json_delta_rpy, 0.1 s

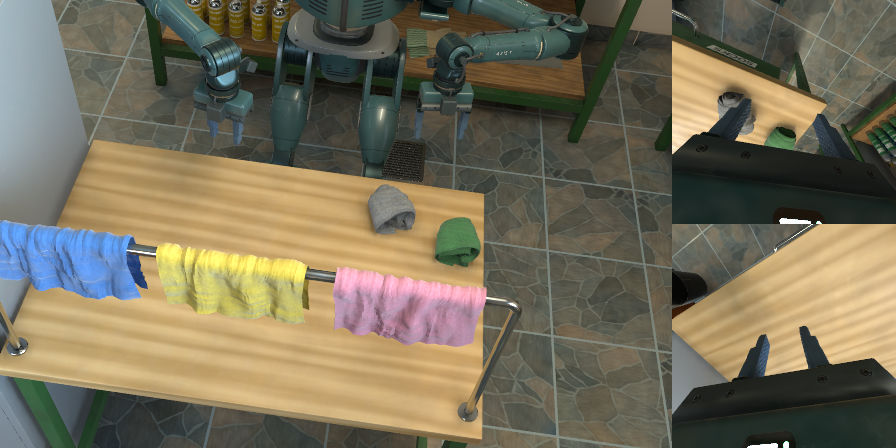R 532 -206 1004, 0 0 -100, 25 97 0, 43. L 388 251 950, 17 3 -99, -17 99 0, 88. Base. Camera 1666 75 2210, -61 -2 -79, -12 99 7

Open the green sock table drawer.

{"base": {"forward": -21.8, "left": 4.2, "turn_left": 0.0}}
